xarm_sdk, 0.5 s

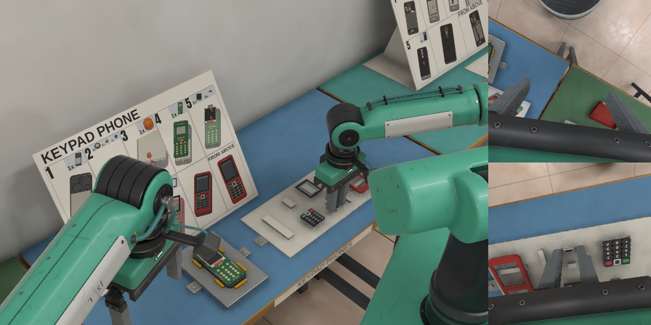R 352 -486 23, 0 0 -100, 33 94 0, 22. L 434 70 267, 0 0 -100, 0 100 0, 110. Camera 61 505 987, 35 -68 -64, -89 -46 0
right.set_servo_cartesian([352.4, -485.7, 23.4, -180.0, -0.1, 160.5])
right.set_gripper_position(174)
left.set_servo_cartesian([434.3, 70.1, 266.9, 179.9, -0.1, 180.0])
left.set_gripper_position(850)

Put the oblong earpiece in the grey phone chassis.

right.set_servo_cartesian([352.2, -486.3, 23.1, -179.8, 0.0, 160.5])
right.set_gripper_position(115)
left.set_servo_cartesian([434.4, 70.2, 266.8, 180.0, -0.1, 180.0])
